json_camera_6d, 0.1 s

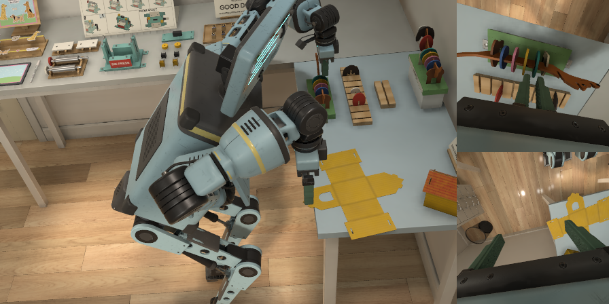R 181 64 1232, 12 69 71, 2 -72 70, 110. L 334 -282 1836, 13 70 70, 0 -71 70, 12. Base. Camera 1268, -12 -69 -71
{"right": {"position": [0.181, 0.064, 1.232], "rotation": [-0.993, 0.072, 0.096, 0.015, -0.716, 0.698], "gripper": 0.110}, "left": {"position": [0.334, -0.282, 1.836], "rotation": [-0.992, 0.091, 0.092, 0.000, -0.710, 0.704], "gripper": 0.012}, "base": [0.000, 0.000, 0.000]}

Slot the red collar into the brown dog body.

{"right": {"position": [0.182, 0.065, 1.232], "rotation": [-0.993, 0.072, 0.096, 0.015, -0.716, 0.697], "gripper": 0.110}, "left": {"position": [0.356, -0.287, 1.808], "rotation": [-0.992, 0.090, 0.092, 0.000, -0.711, 0.704], "gripper": 0.015}, "base": [0.000, 0.000, 0.000]}
